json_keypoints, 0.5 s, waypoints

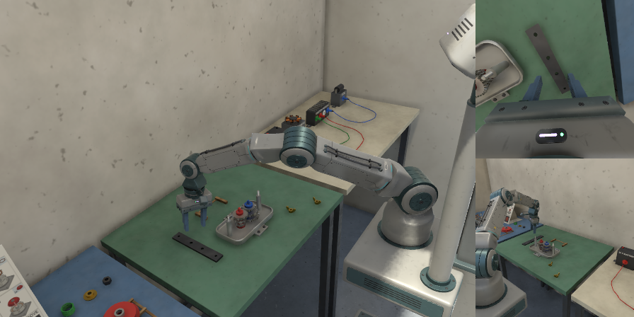R 653 345 97, 3 14 -99, 38 91 14, 52. Base. Camera -165 1069 970, 55 -66 -50, -79 -60 -7
{"arm": {"points": [649.7, 328.5, 216.0, 639.1, 312.4, 92.2, 666.6, 378.0, 102.2]}, "base": [0.0, 0.0, 0.000]}

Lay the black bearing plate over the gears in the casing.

{"arm": {"points": [655.9, 351.5, 165.3, 655.3, 316.5, 45.1, 656.6, 388.3, 45.6]}}
